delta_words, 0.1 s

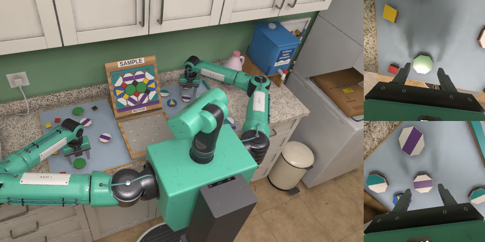R 159 1144 1282, 1 100 0, 100 -1 -3, 68. L -343 1152 787, 0 100 0, 89 0 45, 68. Base. Camera 1207, 8 73 68, 99 -11 0

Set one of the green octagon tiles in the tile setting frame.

R right 2 down 7 away 3 cw 1 L right 0
